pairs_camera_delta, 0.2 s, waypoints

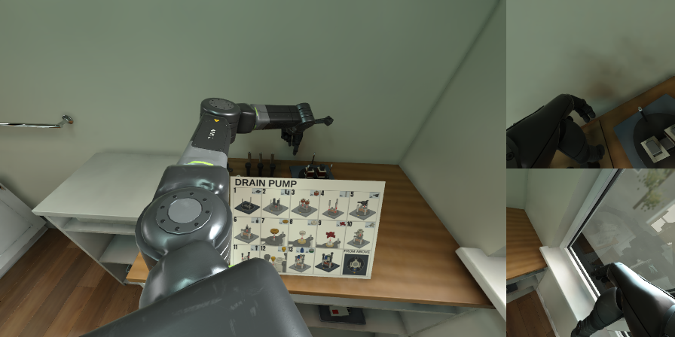R 498 190 48, 0 76 65, 91 -28 32, 96, tips 15 -12 123, 21 106 124, 4 106 125, -13 107 122, -28 104 102. L 174 -94 870, 0 75 66, 4 66 -75, 50, tips 15 -10 124, 23 -75 126, 6 -74 125, -10 -40 66, -22 -39 59. Base. Head 65 41. Camera 1484, 0 -76 -65

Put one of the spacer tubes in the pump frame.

R: position x=+0 y=+0 z=+0 rotation rx=+0.0 ry=+0.1 rz=-0.1 | L: position x=-49 y=-13 z=+17 rotation rx=+0.0 ry=-0.1 rz=+0.0 grip=-14 thumb thumb_x=+0 thumb_y=-11 thumb_z=+0 index index_x=+0 index_y=+6 index_z=+0 middle middle_x=+0 middle_y=+5 middle_z=+0 ring ring_x=+0 ring_y=+0 ring_z=+0 little little_x=+0 little_y=+0 little_z=+0 | base forward=+0 left=+0 turn_left=+0.0
